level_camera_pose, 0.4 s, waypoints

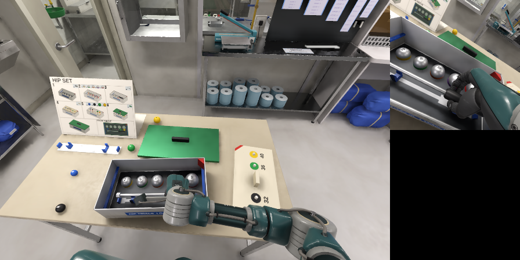R -93 629 240, -19 98 0, 0 0 100, 20, tips 15 29 124, 23 64 125, 5 64 125, -10 43 56, -22 42 51. Base. Camera 692, 0 74 67, 100 0 0
R477657310481598500500500600020t500500500i500500500m500500500r500500500l500500500 B500500500

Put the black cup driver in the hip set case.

R478660310486599499499500600006t500518495i499490497m500492496
